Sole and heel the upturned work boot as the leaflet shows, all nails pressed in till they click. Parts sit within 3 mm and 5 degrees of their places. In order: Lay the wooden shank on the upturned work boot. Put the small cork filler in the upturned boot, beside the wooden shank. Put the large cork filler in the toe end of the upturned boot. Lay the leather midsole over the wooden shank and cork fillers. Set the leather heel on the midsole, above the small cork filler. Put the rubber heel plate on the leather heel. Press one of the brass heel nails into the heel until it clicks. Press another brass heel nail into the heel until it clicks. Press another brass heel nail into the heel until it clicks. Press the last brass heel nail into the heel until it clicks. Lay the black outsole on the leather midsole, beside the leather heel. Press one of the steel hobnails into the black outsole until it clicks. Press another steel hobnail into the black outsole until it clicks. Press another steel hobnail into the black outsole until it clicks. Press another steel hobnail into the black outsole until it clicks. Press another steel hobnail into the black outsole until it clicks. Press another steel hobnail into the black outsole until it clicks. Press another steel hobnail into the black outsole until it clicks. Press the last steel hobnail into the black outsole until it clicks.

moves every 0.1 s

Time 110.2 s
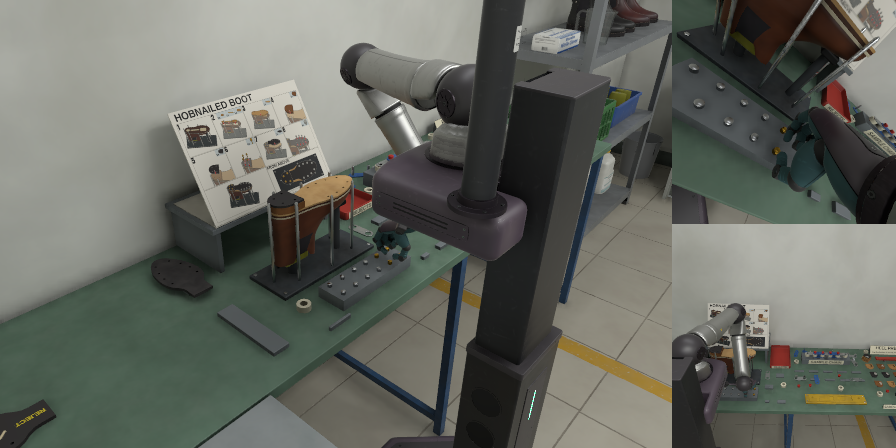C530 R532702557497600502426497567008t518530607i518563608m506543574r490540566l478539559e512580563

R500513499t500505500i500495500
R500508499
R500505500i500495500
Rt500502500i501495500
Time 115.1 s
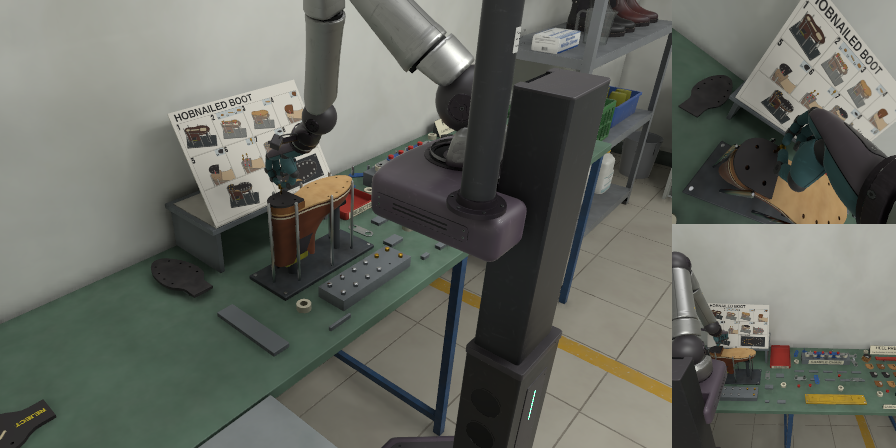C530 R464651558497600502426496567001t518534606i519557608m507544567r490542560l479540555e496517514

R502501499i501496498m500501499r499500499
Rt502510495i502490494m500501500
Rt502519490i503483489
R502502500t503525484i504477483m500500499r500501499l500501499
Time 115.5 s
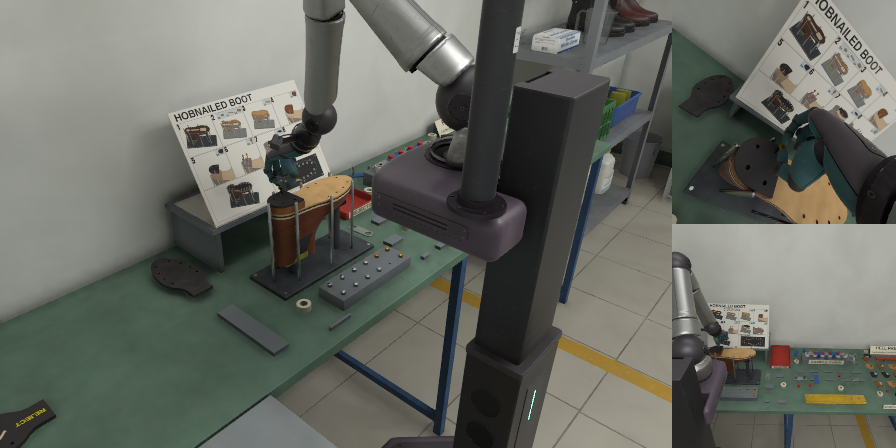C530 R464651558497600503426496567001t518534606i520556608m507544567r490541559l479540554e496517514

R502503499t504525483i504477482m500500497r500501498l500501498
R502505499t505526482i505476481r500501498
R502507499r500501498
R503509499m500501499l500501499
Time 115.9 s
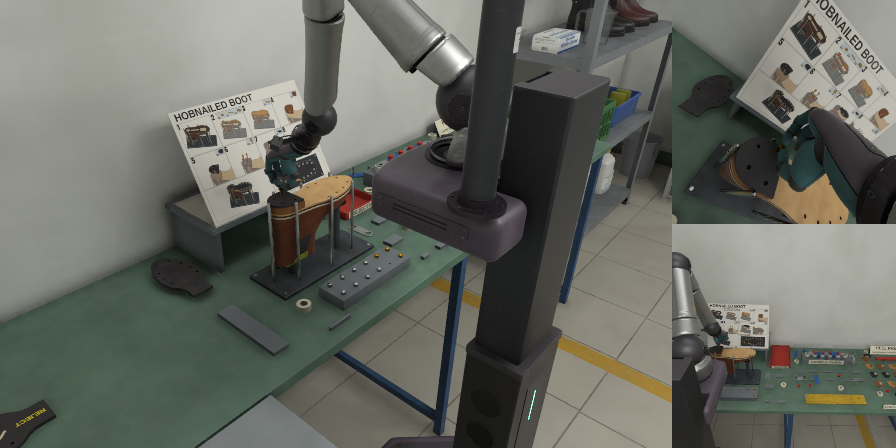C530 R464652558497600503426496567001t517535606i519557608m507544564r490543557l478541552e495518514

R503511499
R504514499
R504516499
R503514499
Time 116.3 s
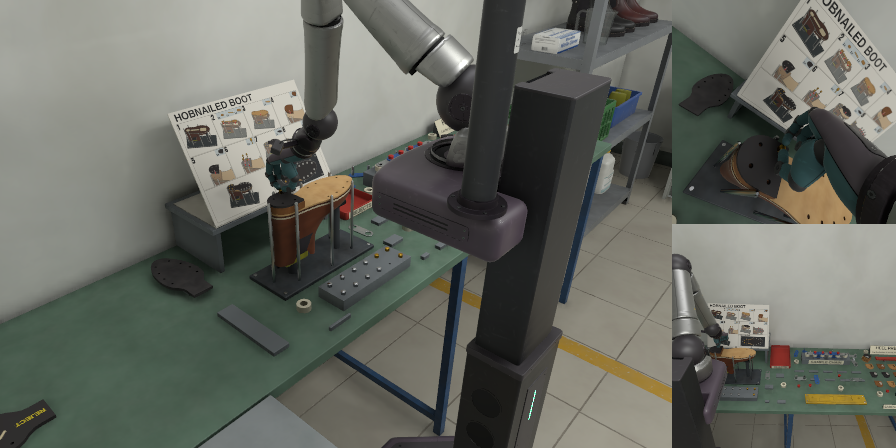C530 R464654558497600503426496567001t517535606i519557608m507545563r490543556l478542551e494520515

hold
R503509499
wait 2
R502505499
R501501500t503520487i504481487
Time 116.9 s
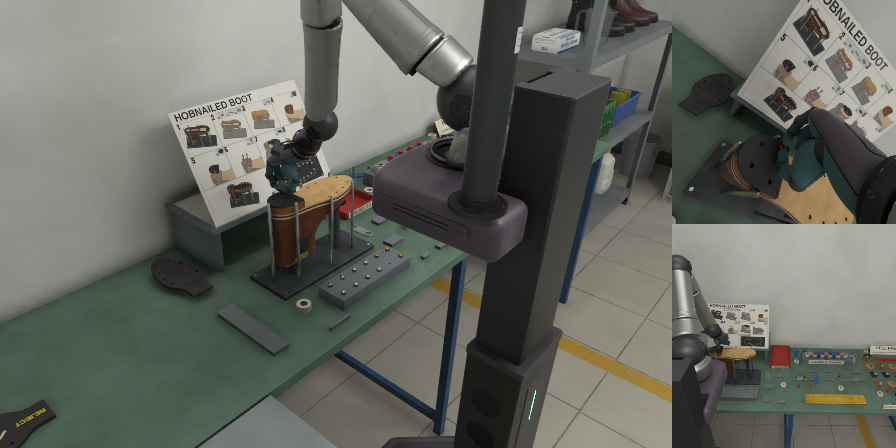C530 R464655558497600503426496567001t517535606i519557608m507545563r490543556l478542551e494521515

R501499500t501507497i501493497
R501496500t500499500i500501500
R502485499t500496501i500503500
R506475499t500494501i499506500
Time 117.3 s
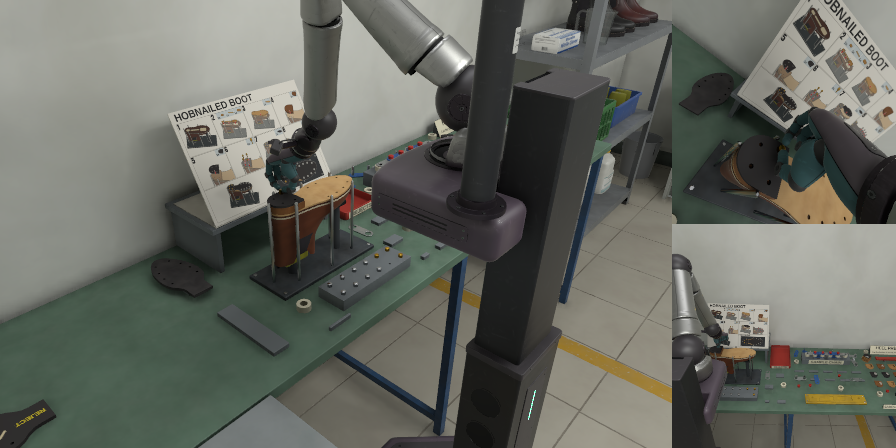C530 R464654558498600502426497567003t517533607i519557608m507545563r490543556l478542551e495519515

R519477497501497502500t500496500i499507500m500499505r500500503l501498503
R535488496503493504500m500500506r500498506l500499503
R551503495505489507500t501501499m500500506r500499503l500499504
R563513493506486509500m500499505r500497504e502521542
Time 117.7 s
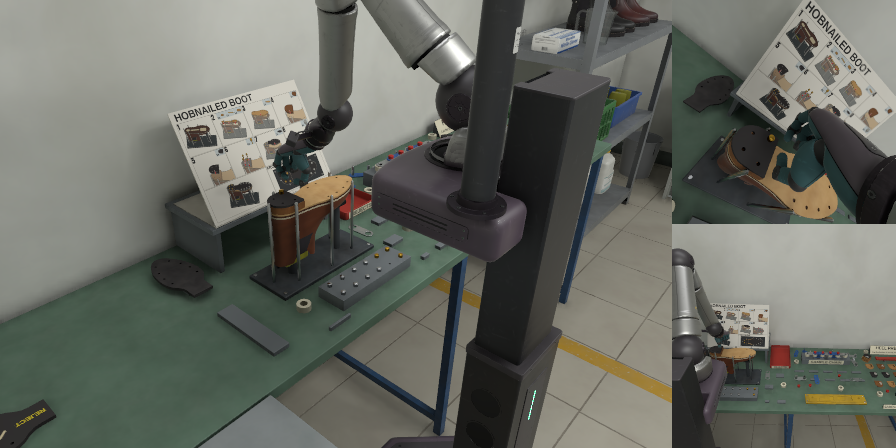C530 R472648557494600505422492562010t517529607i518564608m507545569r490542561l478541555e501514518

R570519491506484510500m500499504r500498504e499537555
R572521490506483511500m500499503r500499504l500500502
R571525492506483511500
R569530495505485510500m500500501
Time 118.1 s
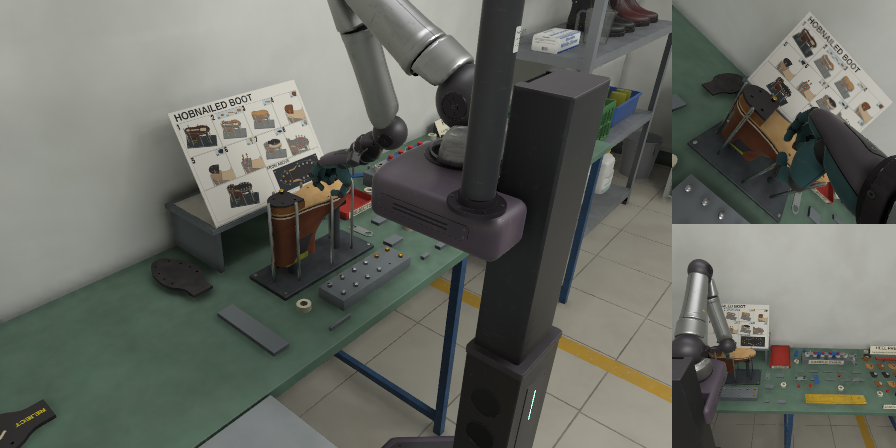C530 R495655555481598510413478545009t518530606i518564608m507543573r490540565l478540557e501529537

R565537500502494505500r500500501l501500501
R559543505498503500500
R553548509496510495500
R548552513495513492500l500499501e518552528
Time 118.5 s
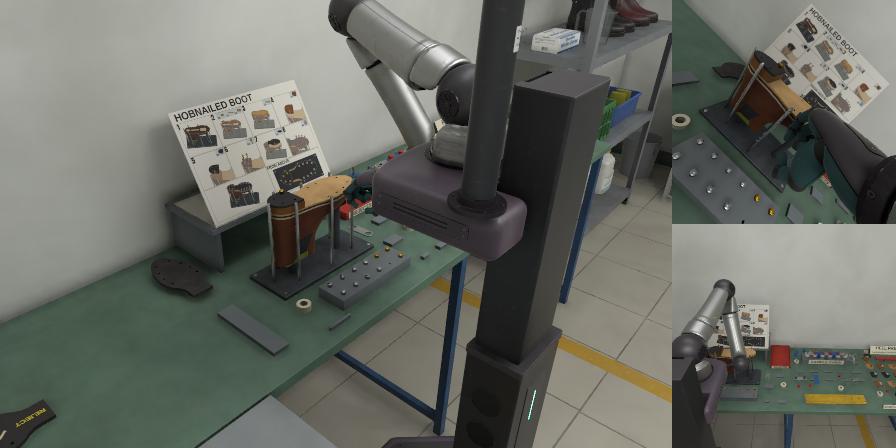C530 R515668556478597510413476543009t518530606i518564608m507544574r490540566l479540558e507552557

R545554515494514491500e517549522
R543555516494514491500e516547518
R543555516494514491500l501499501
R541553515495513491500
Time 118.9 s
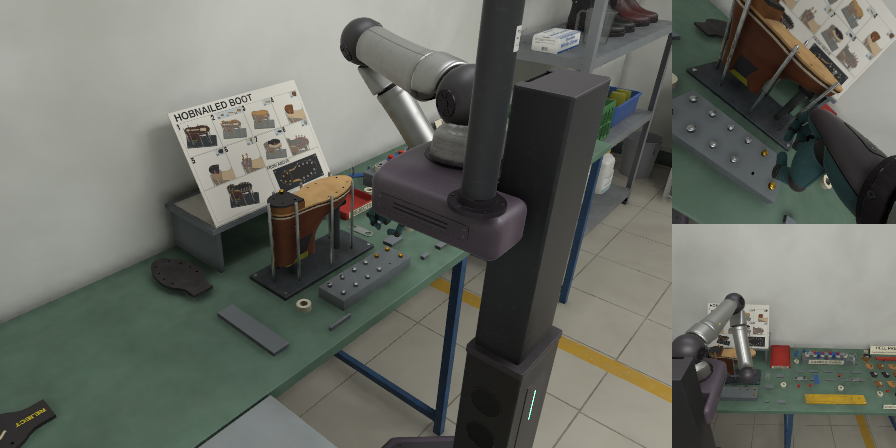C530 R530687562489599506419488558009t518530606i518564608m507544574r490540566l478539559e513568564

R534544513496511493500
R525532509497508495500
R515518505
R507508502500502498500
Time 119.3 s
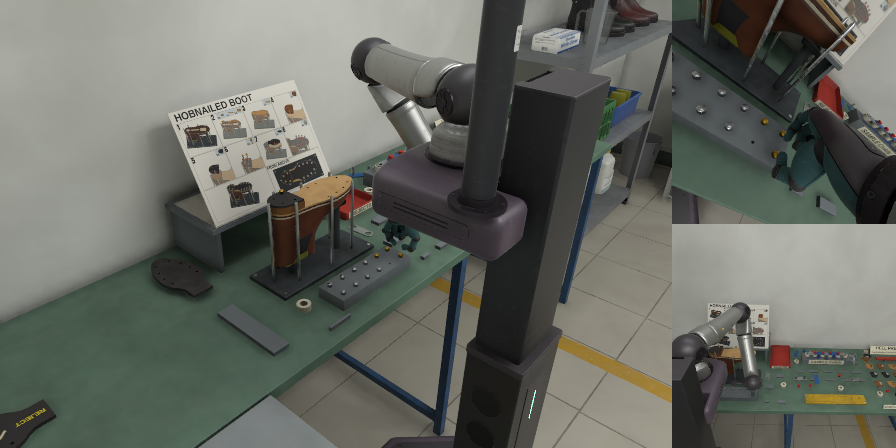C530 R539699566496600502425496566009t518530606i518564608m507544574r490540566l479539560e518577567

hold
hold
hold
hold
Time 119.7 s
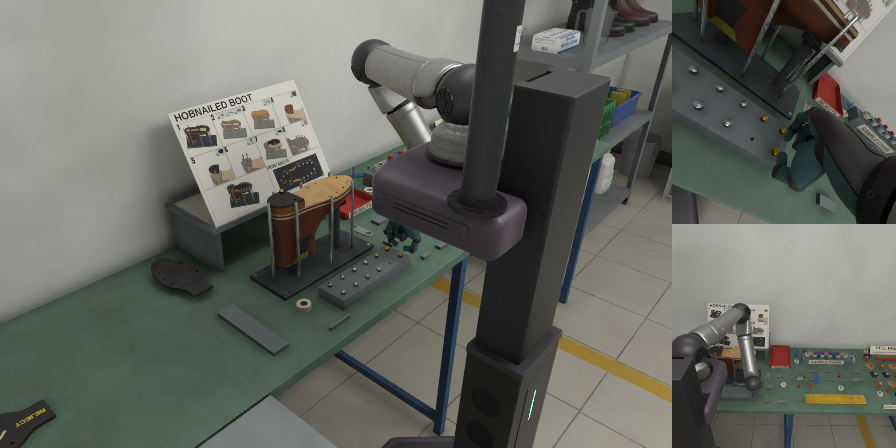C530 R540700566497600503426496567009t518530606i518564608m507544574r490540566l479539560e518578567

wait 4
R500500499
hold
hold
R500506499
R500512499
R501515499
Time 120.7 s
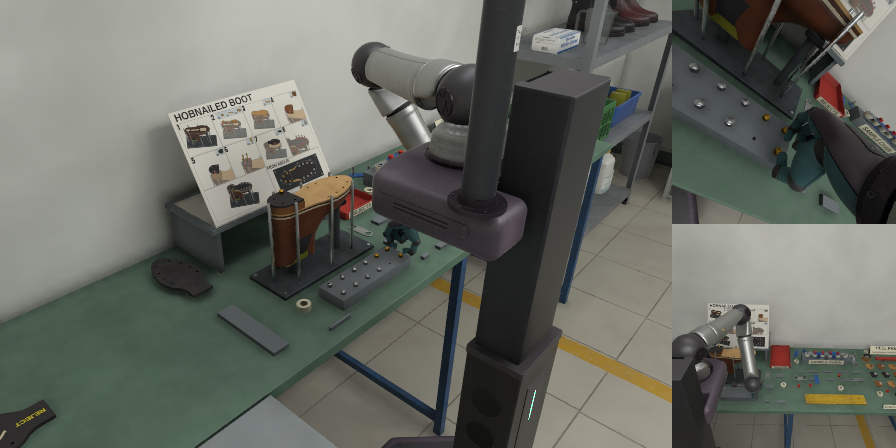C530 R539702566497600503426496567009t518530606i518564608m507544574r490540566l479539560e518579567

R501513499t500505500i501495500
R501508499
R501505499i501495500
Ri500495500
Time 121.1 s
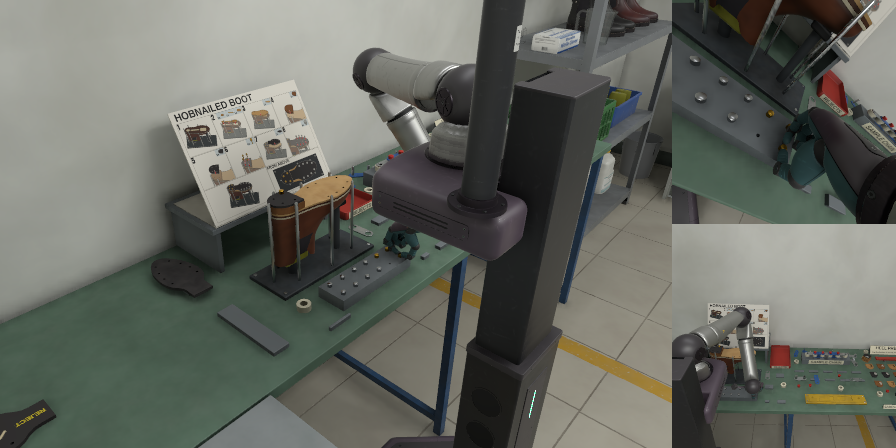C530 R540705566497600503426496567001t518535606i519559608m507544574r490540566l479539560e519582567

Rt500496500i500495500
R500500500t500497500i500499499
Rt500501499i500498498m500500499r500501498l500501499
Rt500503499i500498498m500500497r500500497l500500497
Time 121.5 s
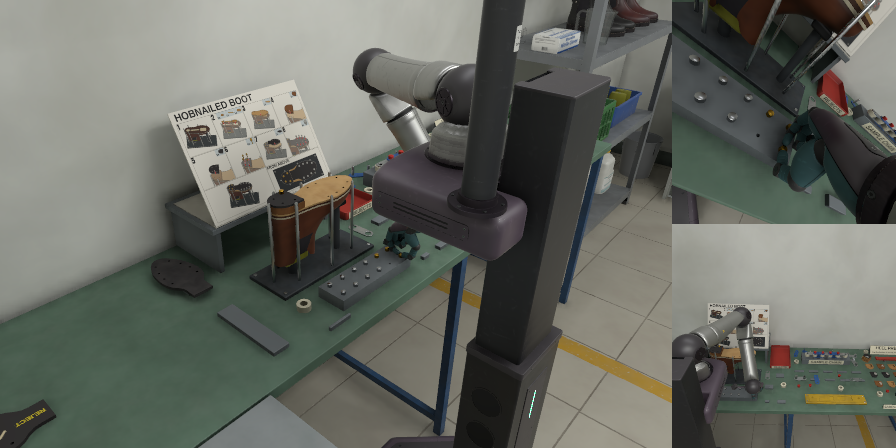C530 R539705566497600503426496567002t518533606i519557607m507544573r490540565l479539559e519583567

Rt500504499i500497499r500500497l501500497
Rm500500497r500500497l501500497
R501498499m500500497r500500497
R501486499i501496498m500500497r500500497l500500498
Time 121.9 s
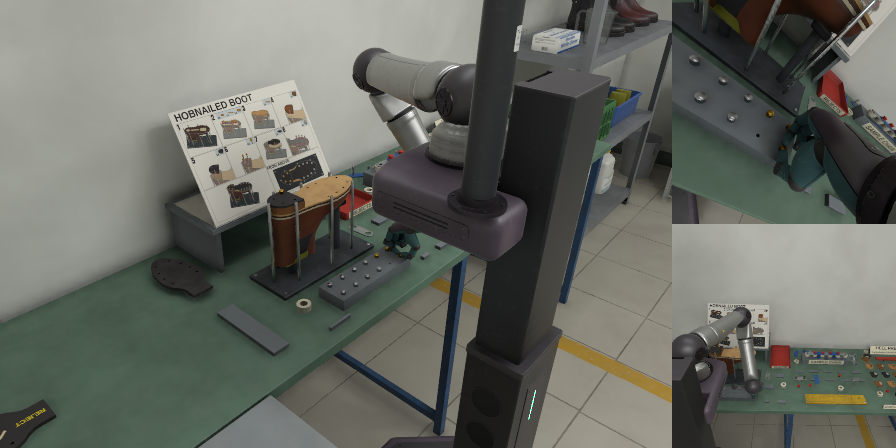C530 R540705566497600503426496567001t518534606i518557608m507544569r490540561l479539555e519582567

R501470499t500504499i501495498m500500497r500500497l500500498
R500451500
R498439499m500500497r500501498l500501498e487445492
R489436497
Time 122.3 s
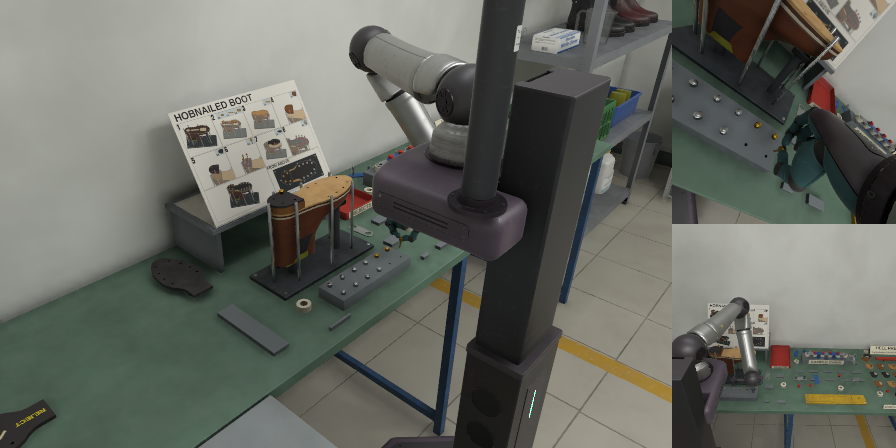C530 R539689566497600503426496567001t517534607i519556608m507544566r490540559l479540553e517570566

R477439495
R461446492t501504497m500501499r499501499l500501499
R450453490
R443457488t501504498i501497498r500502499l500501500
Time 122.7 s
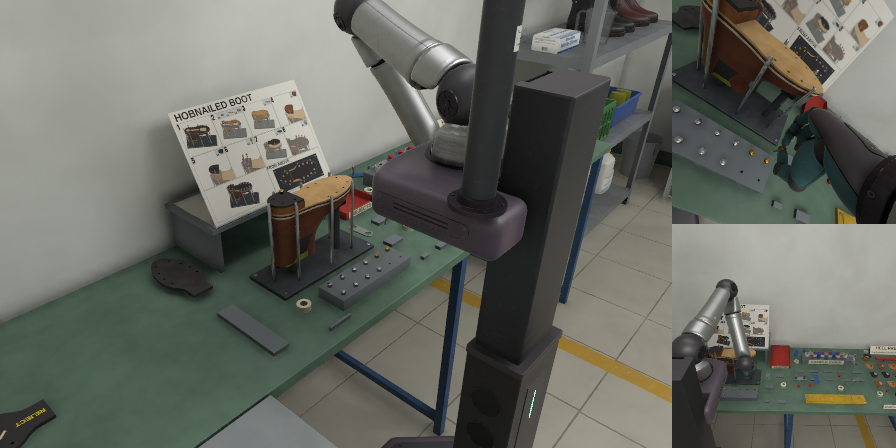C530 R526672563497600503426496567002t518534607i519556608m507545564r490541557l478541552e509549557

R442459488t500502499i500498499m500500501r500501501l500500501
R441459488m500499503r500500502l501499502e480438441
R441459488e487440438
R441459489e495443437
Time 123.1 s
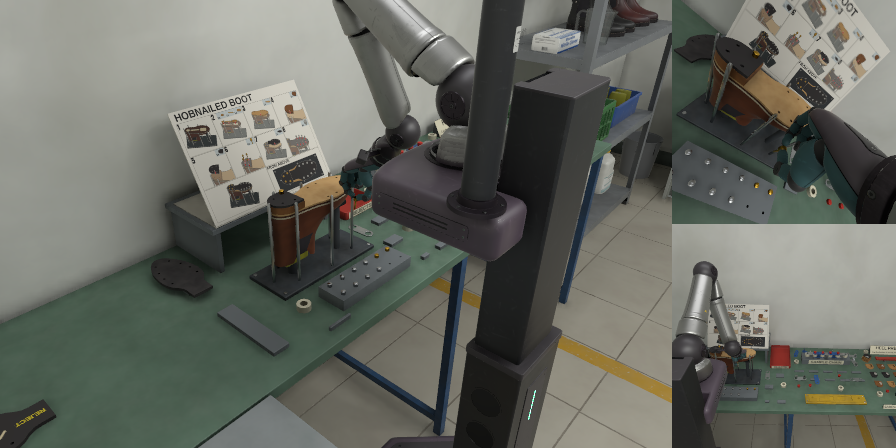C530 R507658559497600503426496567001t518534607i518556608m507544567r490542559l479540554e502528538

R441459489e504446439
R441459489e510451442
R442460489e514458446
R444466489e511469454
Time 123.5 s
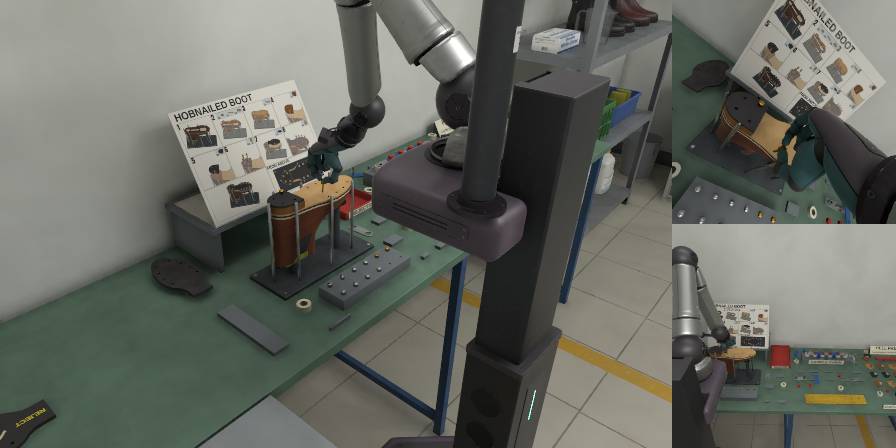C530 R487645556497600503426496567001t518534607i518556608m507544567r490542559l479540554e504511519

R449474490e506480463
R459485492e500491474
R468494494e494499483
R468504494e484509487
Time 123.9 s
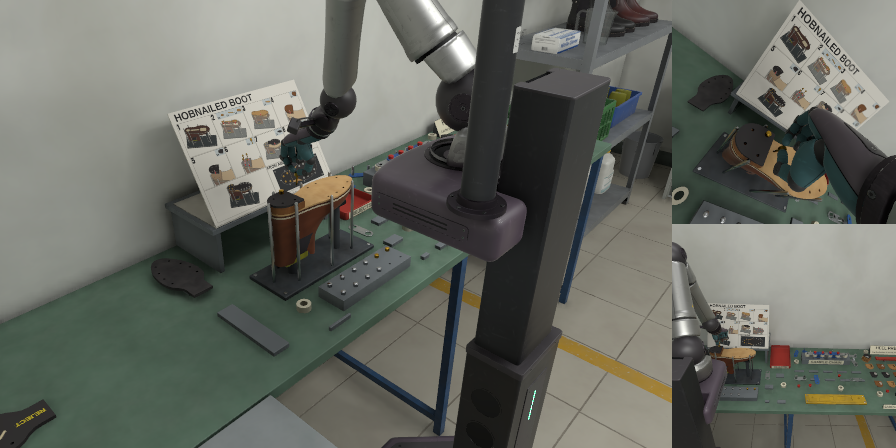C530 R473640553497600503426496567001t518534607i518556608m507544567r490542559l479540554e506507508

R462512494e475516487
R463516493e473520488
R469516494e476519490
R482511496e485513494
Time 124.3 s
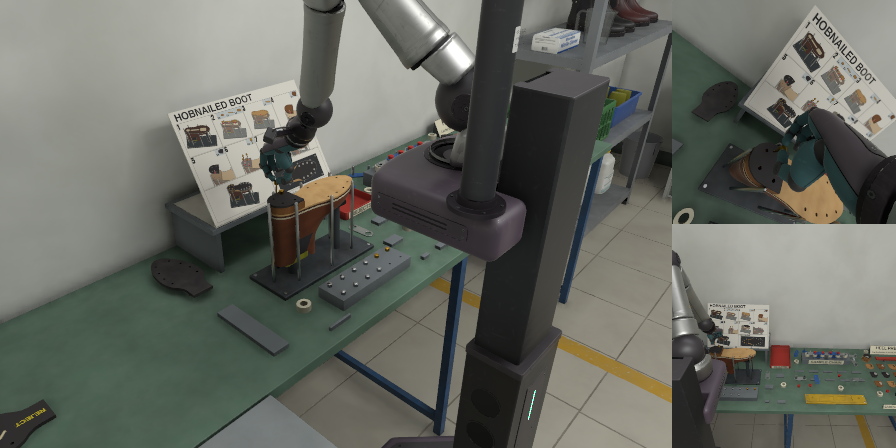C530 R461645550498600503426497567001t518534607i518556608m507544567r490542559l479540554e498512504

Re492507497
hold
hold
hold
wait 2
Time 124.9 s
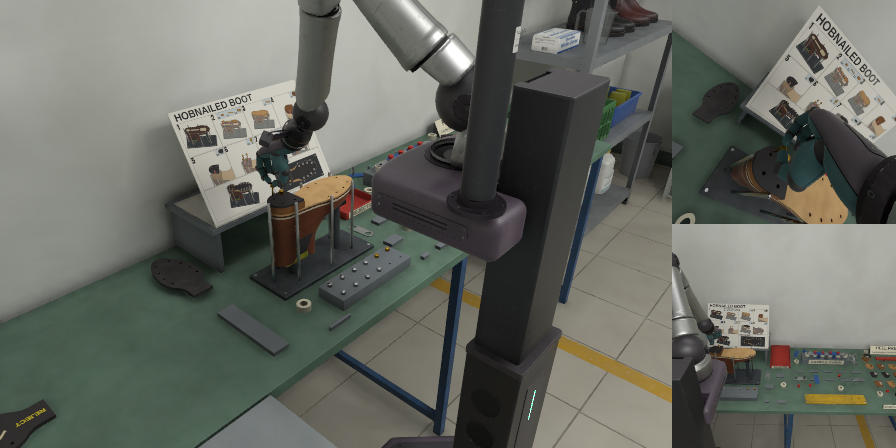C530 R459646550497600503426496567001t518534607i518556608m507544567r490542559l479540554e496514503

R502499501
R503499501
hold
R502499500
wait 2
R502501498
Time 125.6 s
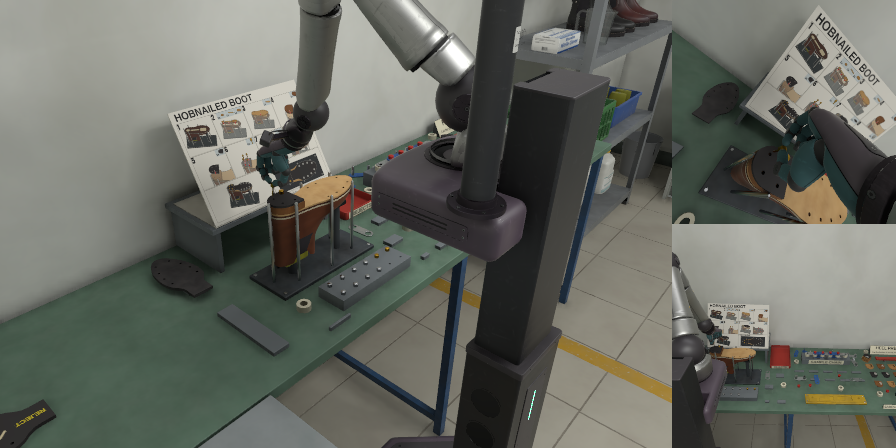C530 R460646550497600503426496567001t518534607i518556608m507544567r490542559l479540554e496514504

R503503497
R504505497
R503506498
R502507500
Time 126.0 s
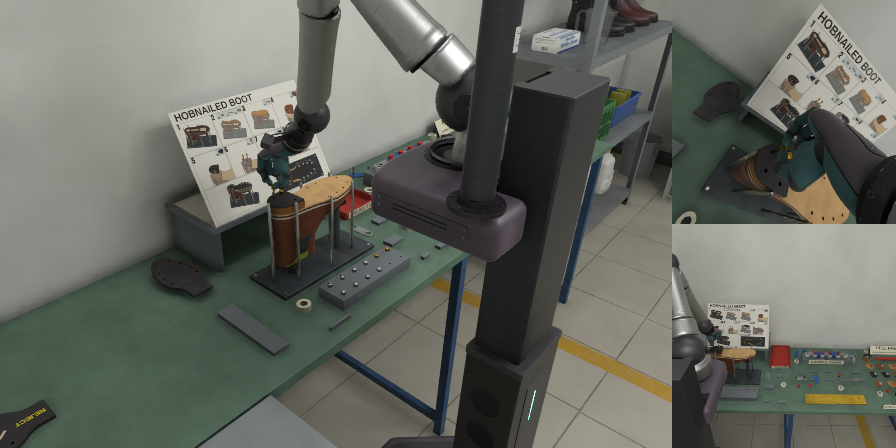C530 R460648549497600503426496567001t518534607i518556608m507544567r490542559l479540554e495515503

R500509501
R499509502
R499509502
hold
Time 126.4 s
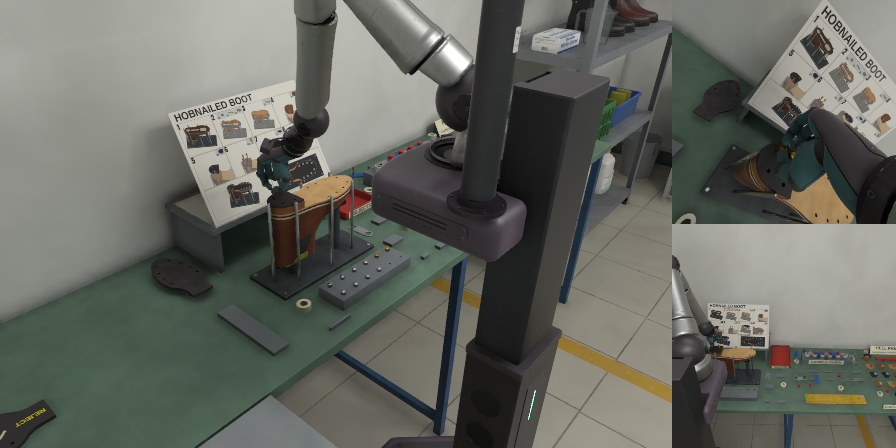C530 R460650550497600503426496567001t518534606i518557608m507544567r490542559l479540554e493517504

hold
Rt500502499i501496498m500500501r500500501l500500501
hold
Rt500503499m500500499r500500499l500501500
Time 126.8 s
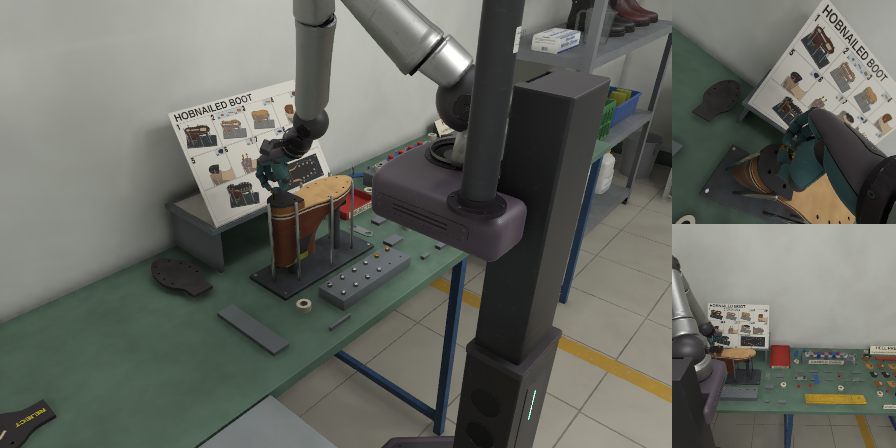C530 R459651550497600503426496567001t518534606i519557608m507544568r490541560l478540554e492518505

Ri501495498l500501499
Rt501509496i502489494
Rt502518490i504482488
R503503500t503525484i505476482m500501499r500501499l501500499
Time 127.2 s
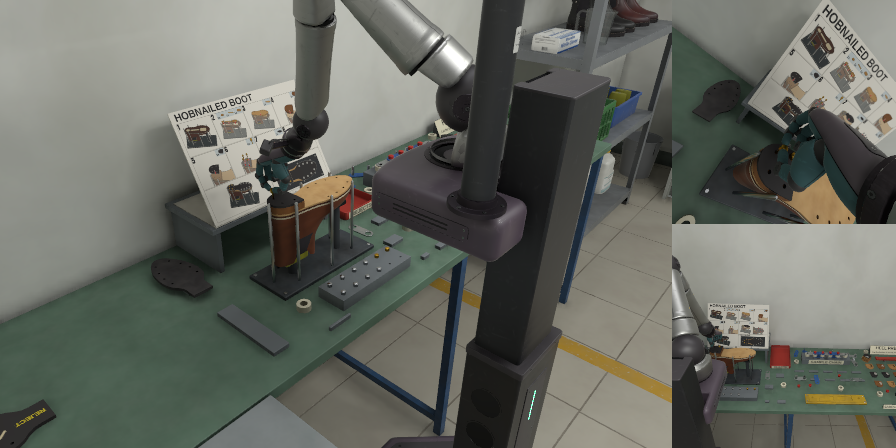C530 R459651550497600503426496567001t517534606i519557608m507544566r490541559l478541554e492518505

R503504499i505476481m500501498r500501498l501500498
R503506499t504525483m500501498
R503509499m500500498r500501498l500501499
R502510500
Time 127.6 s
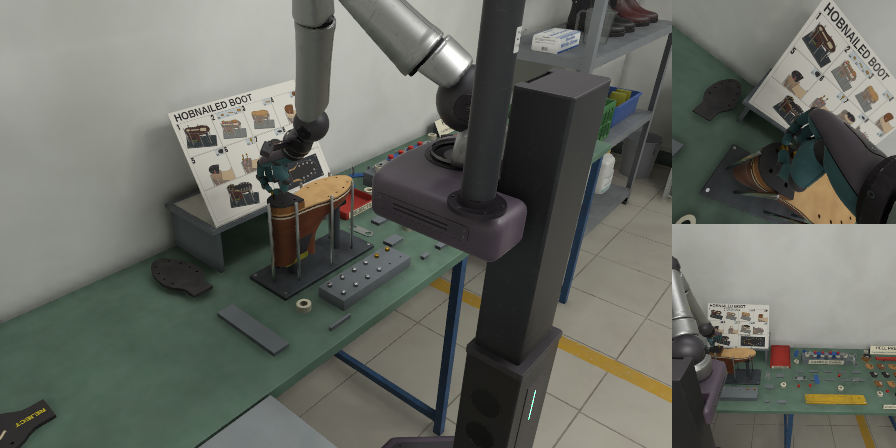C530 R460652550497600503426496567001t517534606i519557608m507545564r490543557l479541552e491519505

R503510499
R503511499
R503514499
R503515499499500499500
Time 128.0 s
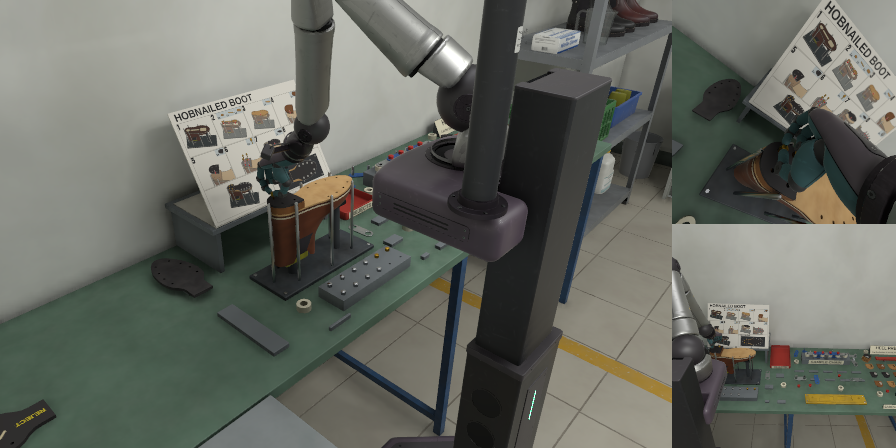C530 R460653550496600503426495567001t517535606i519557608m507544563r490543556l478542551e490520505

hold
hold
hold
R502503499
R501501500t503520488i504481487
